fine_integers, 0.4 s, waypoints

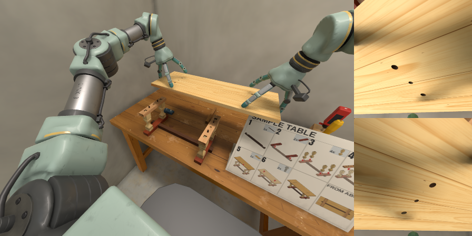R 615 -14 327, 17 33 -93, -4 94 32, 142, tips 0 -86 145, 71 41 146, -71 41 147. L 612 393 327, 17 -32 -93, 4 95 -32, 142, tips 0 87 144, 71 -41 147, -71 -41 147. Base. Head 32 40. Camera 102 46 575, 64 40 -65, 53 -85 0
61520,-1422,32701,-237,29283,4943,14210,0,-8554,14492,7098,4096,14620,-7082,4132,14658,61227,39311,32738,205,29286,-4834,14210,0,8699,14448,7080,-4100,14670,-7085,-4112,14669,0,0,0,5570,7009

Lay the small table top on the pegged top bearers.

55302,5997,33151,-424,29203,5255,13622,0,-4934,15300,7034,3989,14675,-7097,4128,14689,55437,44096,33199,541,29236,-5358,13578,0,4955,15269,7015,-4026,14749,-7074,-4115,14676,1,17,4,5568,7009
